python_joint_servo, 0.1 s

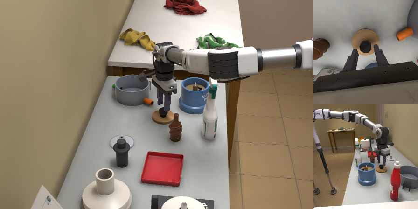R joints -21 86 108 74 90 72 -96, 815 -156 60, 0 1 -100, 67 -74 -1, 42. Torso joints 595. Base. Camera 514 1242 989, 19 -82 -54, -97 -24 1
arm.servo_j([-0.369, 1.493, 1.885, 1.300, 1.567, 1.254, -1.684])
arm.gripper.move(0.042)
torso.move(0.595)
base.move(0.000, 0.000, 0.000)

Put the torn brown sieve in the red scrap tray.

arm.servo_j([-0.398, 1.560, 1.849, 1.411, 1.555, 1.276, -1.646])
arm.gripper.move(0.039)
